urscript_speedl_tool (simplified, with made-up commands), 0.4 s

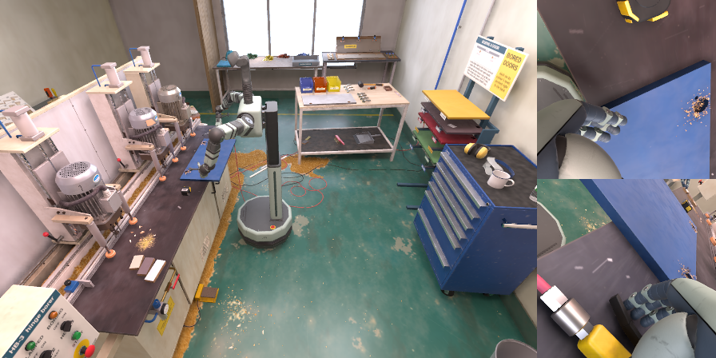R -510 1191 2314, 1 100 -1, -12 -1 -99, 69, tips 13 -1 104, 18 81 105, 3 81 105, -11 81 102. L -530 1083 1539, -43 5 90, -2 -100 4, 81, tips 12 10 103, 18 -89 104, 3 -90 105, -10 -90 102. Base. Camera 2047, -3 61 79, 100 4 0

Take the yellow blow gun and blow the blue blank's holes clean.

right: speedl(in_tool([0.000, 0.000, 0.006, 0.00, 0.00, 0.00]), a=5)
right: rq_move(56)
right: set_thumb([0.000, 0.011, 0.002])
right: set_index([0.000, -0.008, -0.001])
right: set_middle([0.000, -0.011, 0.001])
right: set_ring([0.000, -0.009, 0.000])
left: speedl(in_tool([0.000, 0.000, 0.000, 0.00, 0.00, 0.00]), a=5)
left: rq_move(0)
left: set_thumb([0.000, 0.000, 0.000])
left: set_index([0.000, 0.000, 0.000])
left: set_middle([0.000, 0.000, 0.000])
left: set_ring([0.000, 0.000, 0.000])
set_base([0.000, 0.000, 0.000])
